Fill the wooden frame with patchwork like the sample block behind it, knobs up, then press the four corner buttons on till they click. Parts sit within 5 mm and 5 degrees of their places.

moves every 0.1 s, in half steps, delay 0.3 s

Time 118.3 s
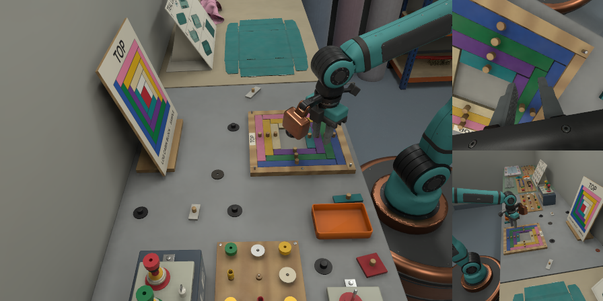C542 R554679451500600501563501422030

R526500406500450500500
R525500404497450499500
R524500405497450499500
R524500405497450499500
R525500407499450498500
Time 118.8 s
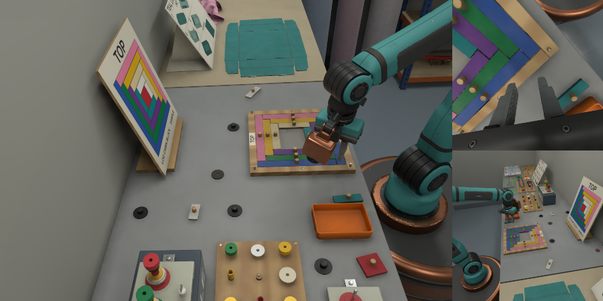C542 R559679433500600501585501448030

R526506409500452500500
R521526424500460500500
R516544443498472501500
R510542468497484499500
hold
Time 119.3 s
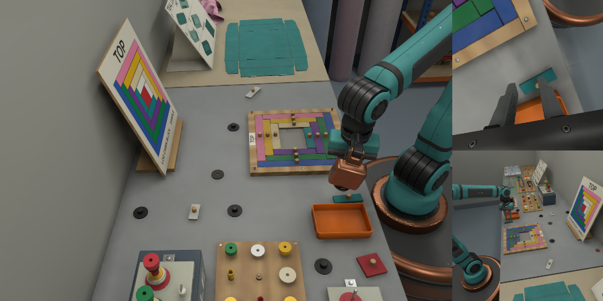C542 R563679415500600501598500478030

hold
hold
R502500499500500500500
hold
R501500502
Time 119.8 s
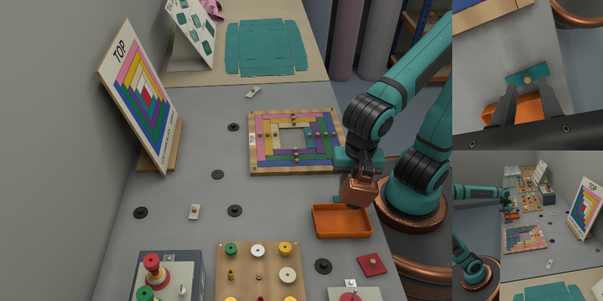C542 R564685409500600500599500488030

R501510502
R501524502
R501532502
R501534502
R503526501
R503518501
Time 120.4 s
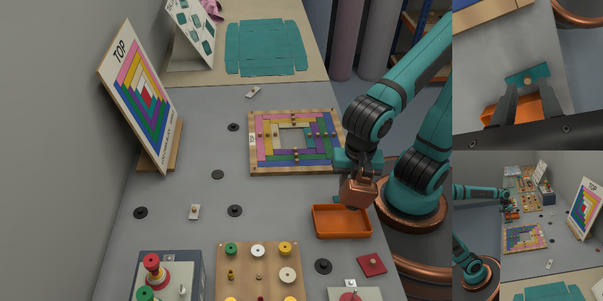C542 R564687409500600500599500488030

hold
hold
hold
R501498502500500500470
hold
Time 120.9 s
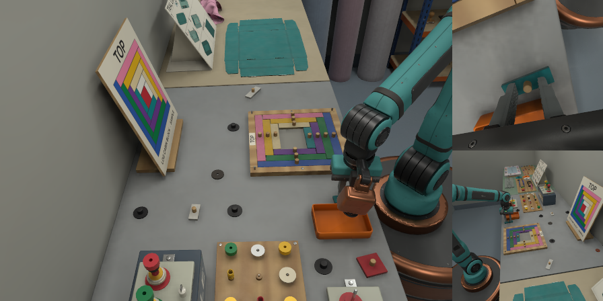C542 R564692409500600500599500488030

hold
hold
hold
hold
R501468502
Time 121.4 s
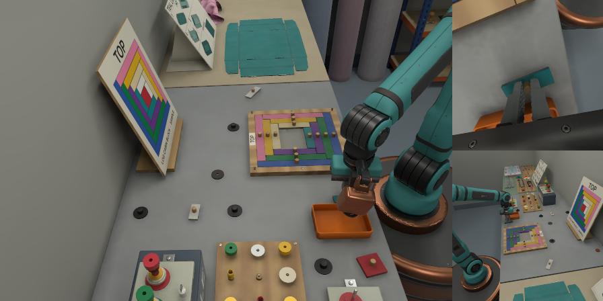C542 R564692409500600500599500488010

R498438508
R484414531
R469410559500502500500
R451432592500504500500
R440458612500506500500
R432482625501506502500
R429492629501506502500
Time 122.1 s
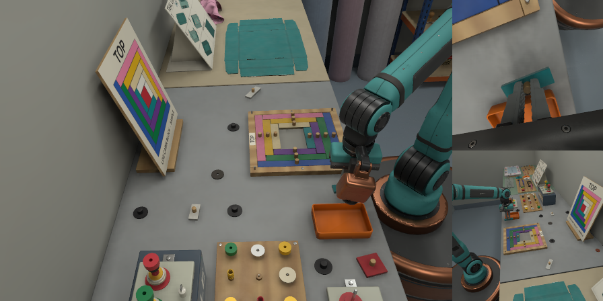C542 R562682413500600500599500488010

R429496631503506501500
R430498633503506501500
R428500634503506501500
R430506630503506501500
R442526607
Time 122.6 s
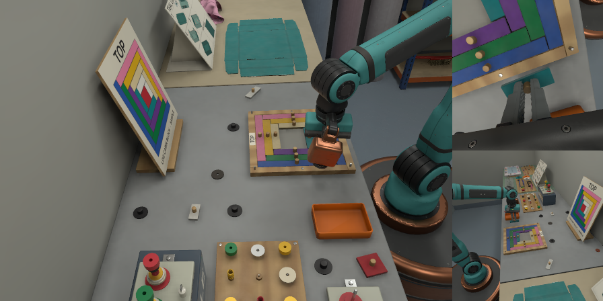C542 R550677435500600499599500484010

R459544577
R476542545
hold
hold
hold
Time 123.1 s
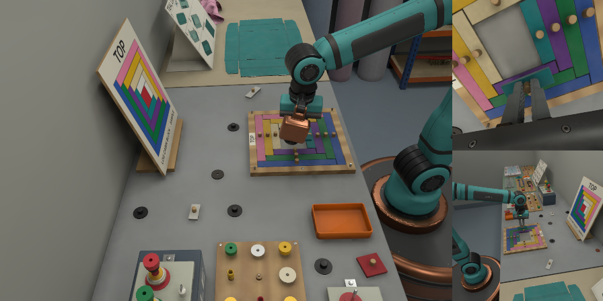C542 R537680458501600499598499480010

hold
R501524502
R503542501
R502548499
R502536496
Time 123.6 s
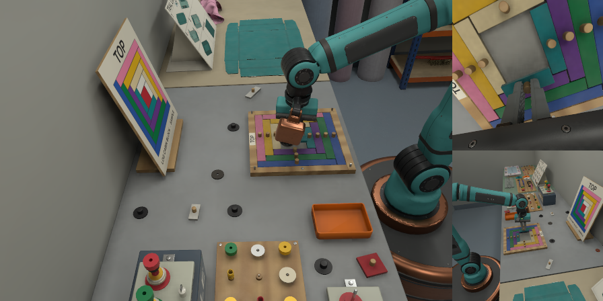C542 R536683461500600500598500480010

R502518496
hold
hold
R502500499
hold
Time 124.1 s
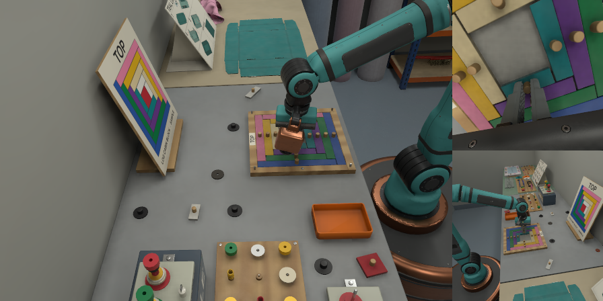C542 R536691460500600500598500480010

hold
R502500499500500500520
hold
hold
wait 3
R501468502500502500500
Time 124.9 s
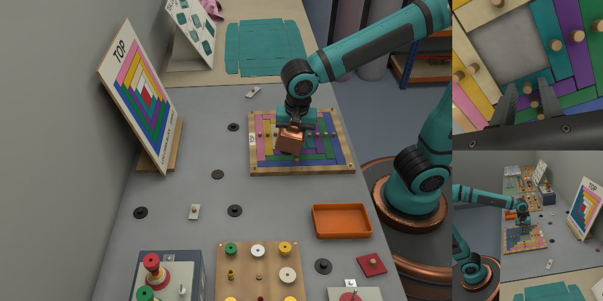C542 R536691460500600500598500480030

R498438508500506500500
R492420529498516501500
R483426553498530501500
R475450574500542500500
R473472585500548500500
R472490591502550499500
R473496592501552502500
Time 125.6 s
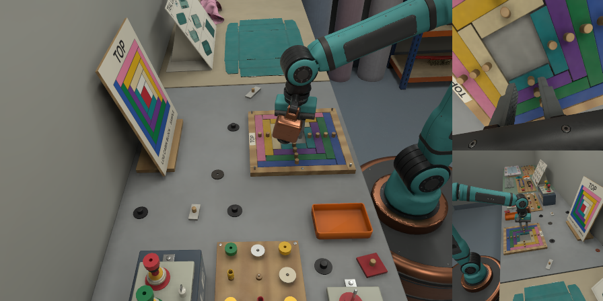C542 R535681463500600500597500474030

R471498593503552501500
R473498592501552502500
R470498592502552499500
R470498592500552500500
R470498592502552499500
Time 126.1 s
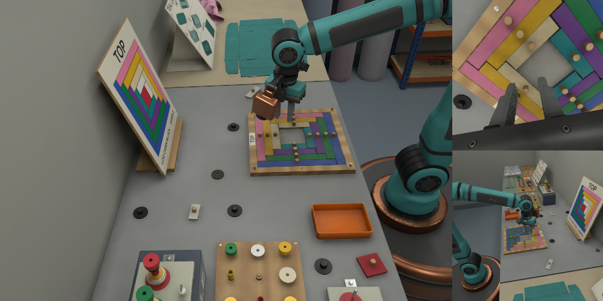C542 R529678481500600500582500443030

R472498591501552502500
R472498591503552501500
R472498591501552502500
R470498592502552499500
R470498592500552500500
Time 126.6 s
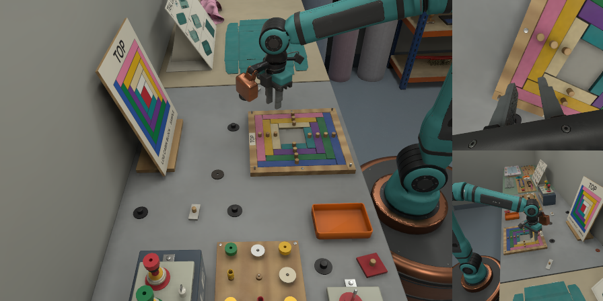C542 R523678499500600499557499418030

R471498593502552499500
R472498591501552502500
R472498591503552501500
R472498591503552501500
R472500591502552499500
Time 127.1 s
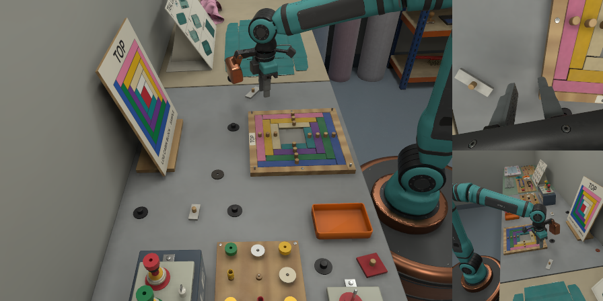C542 R517678517500600499525499403030

R472506588500548500500
R477528573500540500500
R483548553501530502500
R492546529
hold
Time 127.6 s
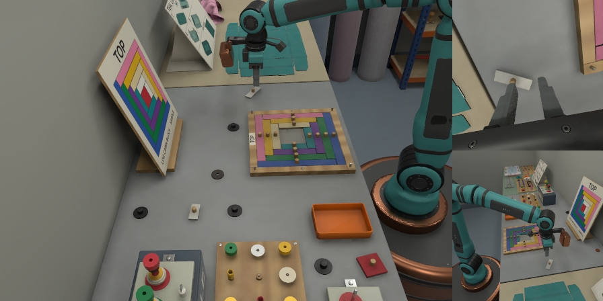C542 R511678534500600500490500401030

hold
hold
hold
hold
hold
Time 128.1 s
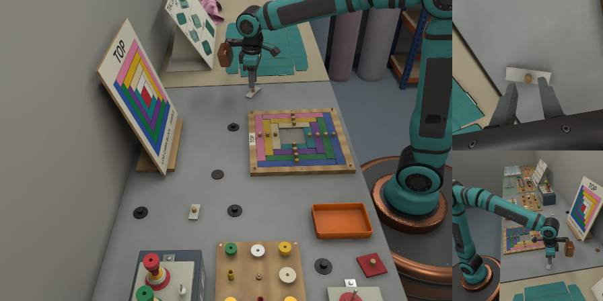C542 R509685541500600500477500403030

R501498497
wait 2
R502510496
R503522493
R503532493
R502534496
R502526499
R502518499
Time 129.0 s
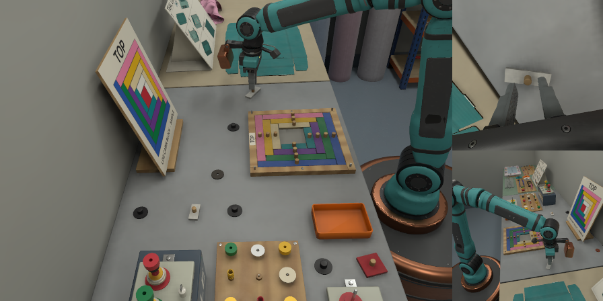C542 R509688541500600500477500403030

hold
hold
hold
R501498497500500500470
hold
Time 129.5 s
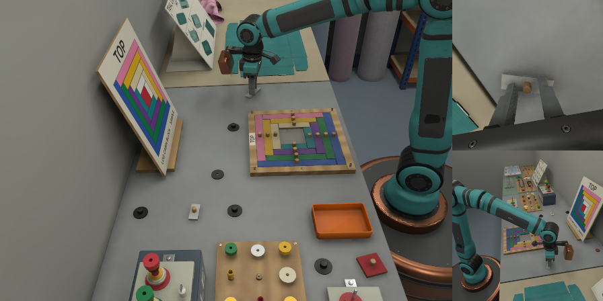C542 R509692541500600500477500403030

hold
R502498499
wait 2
R502468496
R505438490500498500500
R513410464500492500500
R523406434500484500500
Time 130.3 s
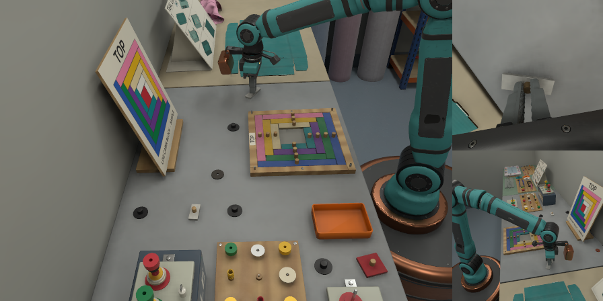C542 R509692541500600500477500403010

R532426400500476500500
R539454377500470500500
R545480364500466500500
R546492358500466500500
R548498357500466500500
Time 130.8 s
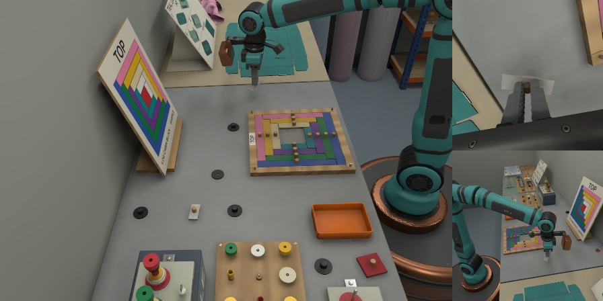C542 R511679533500600500484500401010

R547498356499466498500
R549500354497464499500
R547500356497464499500
R550502356498464501500
R546506361498466501500
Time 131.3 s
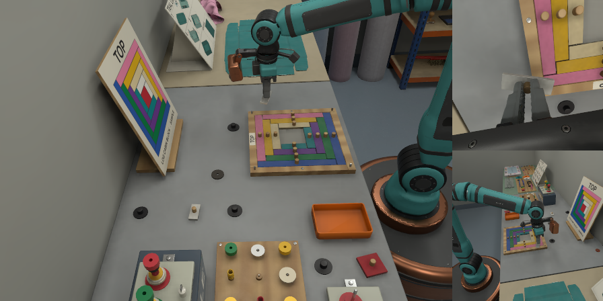C542 R519676509500600501504501400010

R538526387498472501500
R528544417497480499500
R516544454499488498500
R510530478
hold
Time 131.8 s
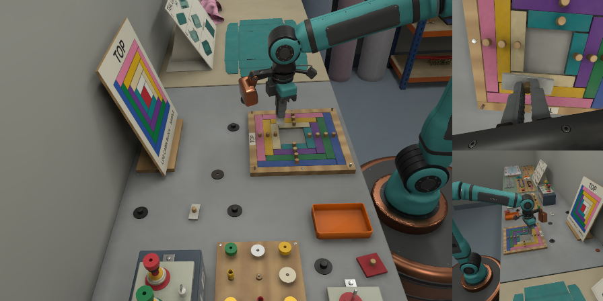C542 R528677479499600501529501404010

hold
R502498499
hold
hold
hold
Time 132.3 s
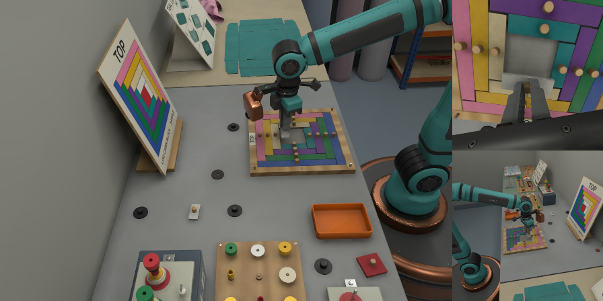C542 R530683473500600500534500406010

R501498502
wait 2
R502522503
R502540503
R499546503
R497534502
R496518500
hold
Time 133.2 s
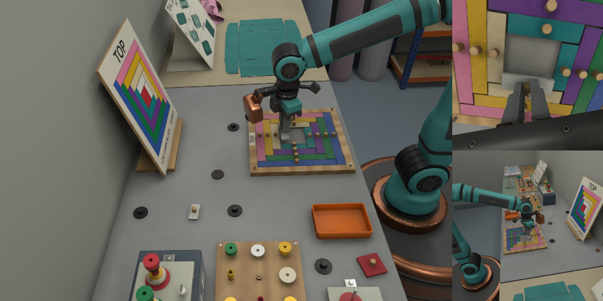C542 R530687474500600500534500406010

hold
hold
R500500500500500500520
hold
hold
hold
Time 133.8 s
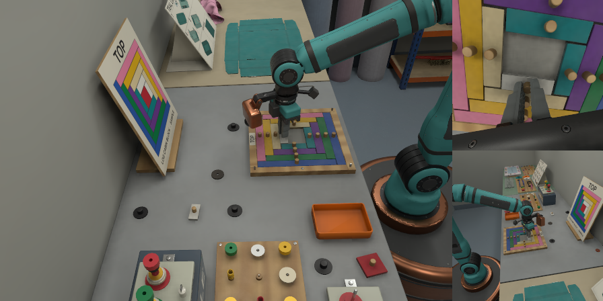C542 R529690474500600500534500406010

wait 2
R501468497
R495438492
R473420467498504501500
R447422441498508501500
R424448415500510500500
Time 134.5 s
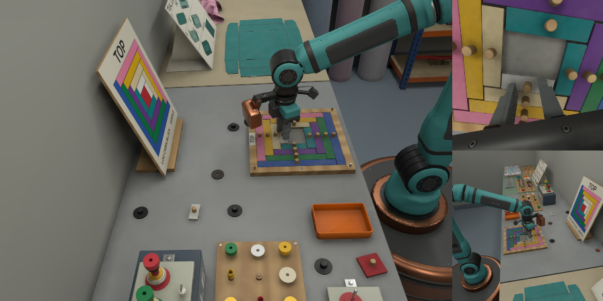C542 R529690474500600500534500406030

R410470401500512500500
R402488391500512500500
R400496388500514500500
R400498388498512501500
R400498388498514501500
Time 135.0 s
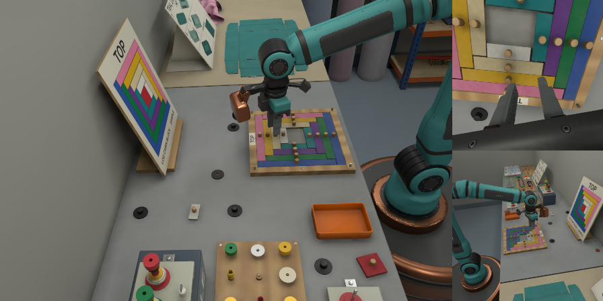C542 R519678463500600500530500405030

R400498388498512501500
R400498388498514501500
R400500388498512501500
R400498388498512501500
R400498388500512500500
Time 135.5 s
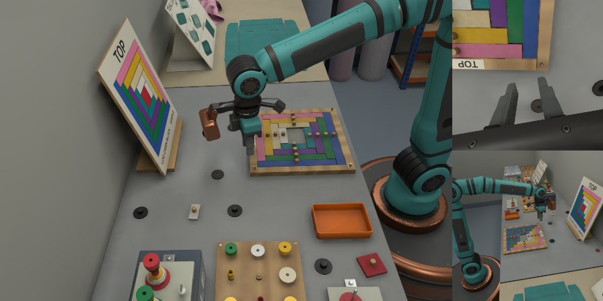C542 R499677441500600500521500402030

R400498388500514500500
R400504388500514500500
R406512394498512501500
R424534415498510501500
R447552441
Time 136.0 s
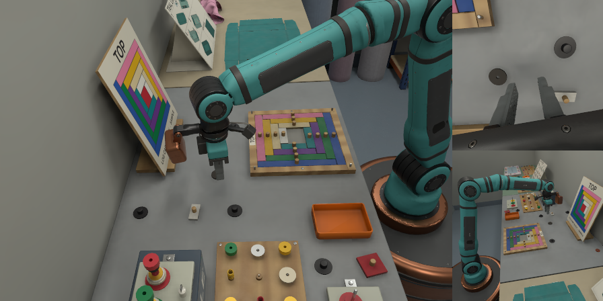C542 R479677419501600501513500401030

R472546470
R488528489
hold
hold
hold
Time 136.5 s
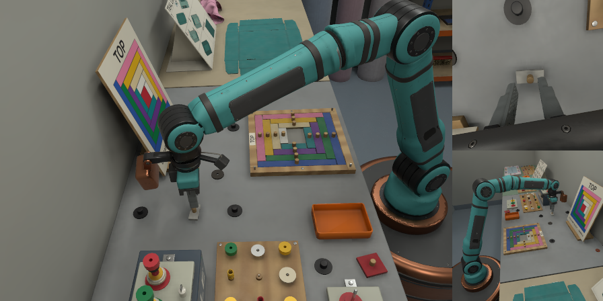C542 R465683404501600500507500400030

R501510502
R501522502
R501532502
R501532502
R503526501
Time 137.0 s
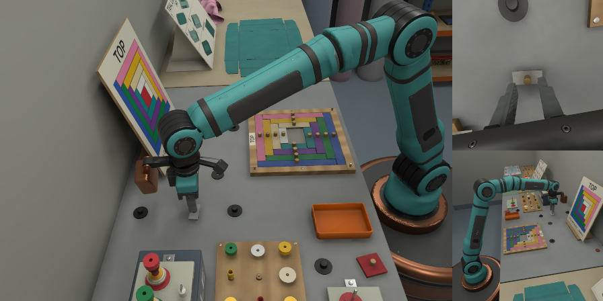C542 R464686403500600500507500400030

R503516501
hold
hold
R501498502
R501498502500500500470
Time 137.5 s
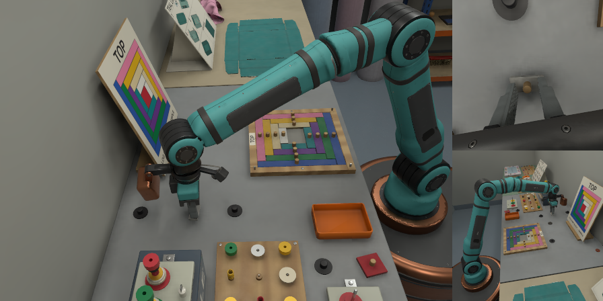C542 R464692403500600500507500400030

hold
hold
hold
hold
hold
hold
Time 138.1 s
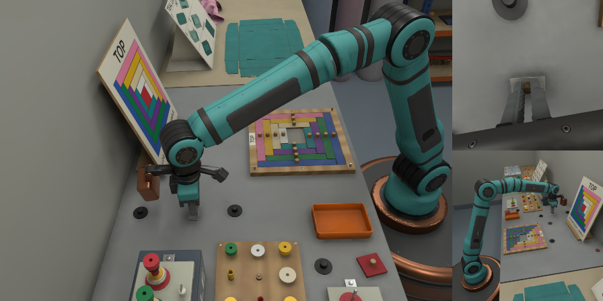C542 R464692403500600500507500400010

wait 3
R502496503
hold
hold
R505464504501502502500
R507432507501504502500
R525402525500514500500
R545394545500524500500
R569418570500536500500
R584448587500546500500
R594476595500552500500
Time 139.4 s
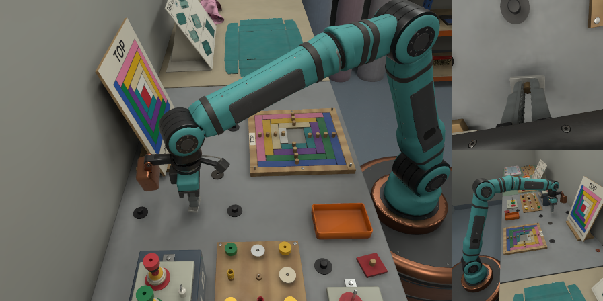C542 R465683405500600500503500400010

R596490598500554500500
R597494600500554500500
R599496599500554500500
R598496601500554500500
R600498600500552500500
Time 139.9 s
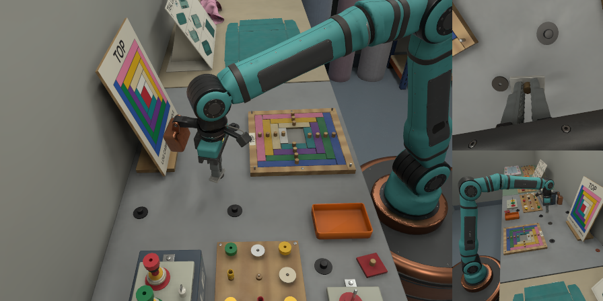C542 R481675421500600500472500404010

R598498601502552499500
R599498599502552499500
R597498600502554499500
R597498600502554499500
R597496600500554500500
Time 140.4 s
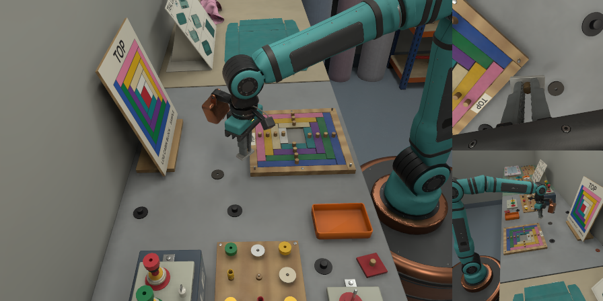C542 R500675440500600500439499421010

R597496600500554500500
R598496597500554500500
R598498597502554499500
R598504597502554499500
R594512595502552499500
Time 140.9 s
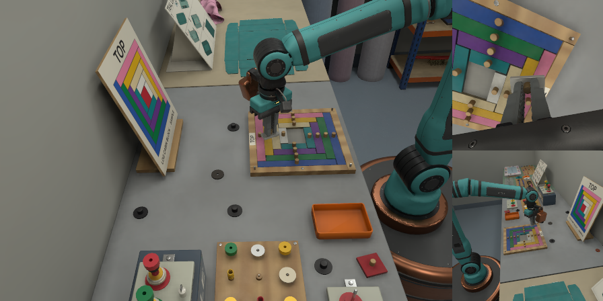C542 R519674460500600499415499448010

R576536577502542499500
R554554556502528499500
R529552531502516499500
hold
R508512505
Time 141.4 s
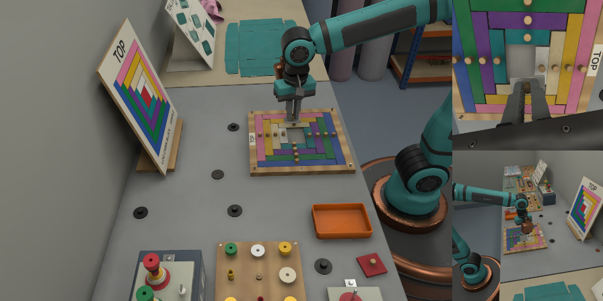C542 R537677477500600499402499480010

hold
hold
hold
hold
hold
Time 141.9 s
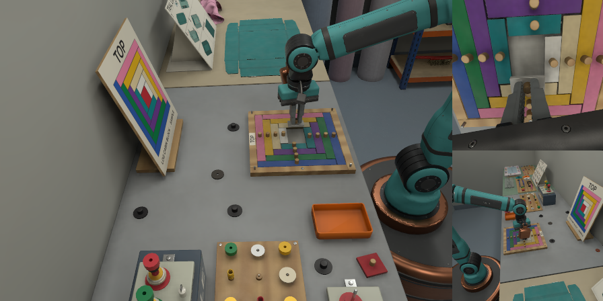C542 R540683480500600500401500484010

hold
R501498497
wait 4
R500522500
R501542502
R502546503
R501536506
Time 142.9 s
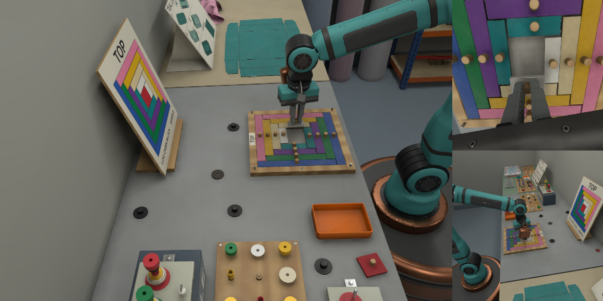C542 R539683479500600500401500484010

hold
hold
hold
hold
R501500502501500502520
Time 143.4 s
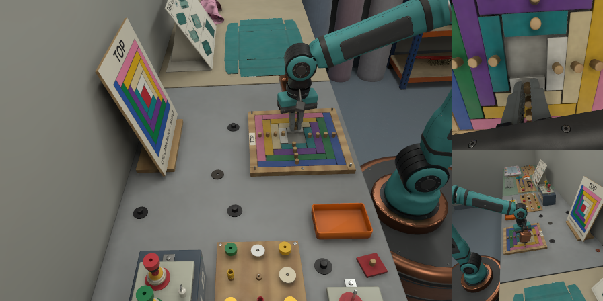C542 R539690480500600500401500484010

hold
hold
R502498499500500500500
hold
hold
R503466498
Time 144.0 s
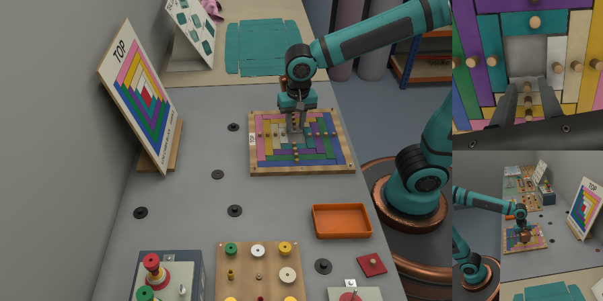C542 R539690480500600500401500484030

R505436490500496500500
R511414458500486500500
R520416422500472500500
R528442386500460500500
R534466366500452500500
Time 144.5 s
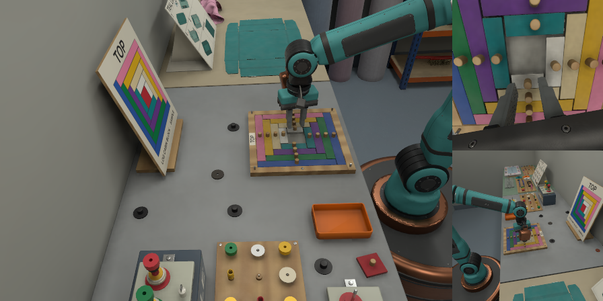C542 R539685480500600500401500483030

R537488355500448500500
R536496350499448498500
R537498347497446499500
R537500347497446499500
R537500347497446499500
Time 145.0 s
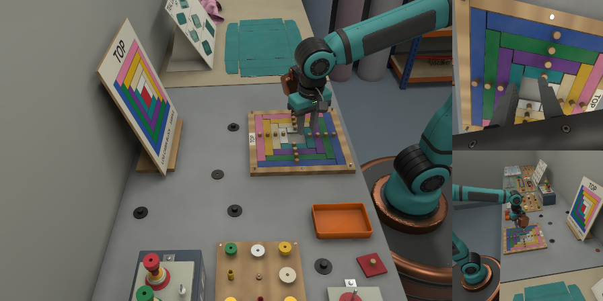C542 R544676457500600501410500457030

R537500347497446499500
R539500346497446499500
R539500346497446499500
R539500346500446500500
R537500347500448500500
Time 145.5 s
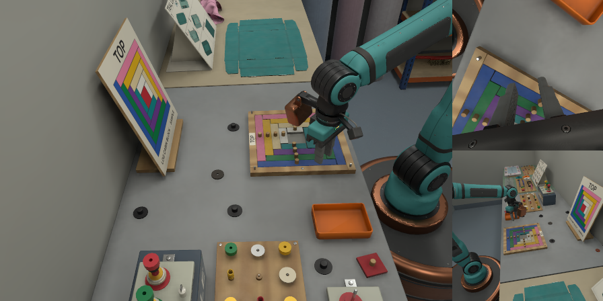C542 R550676431500600501428500430030

R536500346499446498500
R536500346497446499500
R536500346497446499500
R537500347497446499500
R537506347497448499500
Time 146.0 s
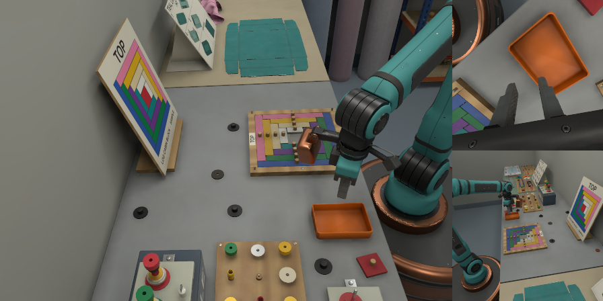C542 R558676398500600501461501408030

R535516356497450499500
R529540383497460499500
R521560421499472498500
R511554458499484498500
R506534482
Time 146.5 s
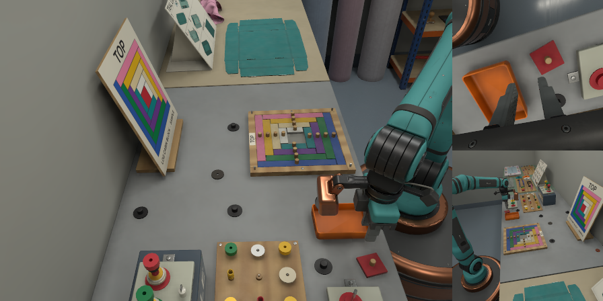C542 R564678369499600501495501400030

hold
hold
hold
hold
hold
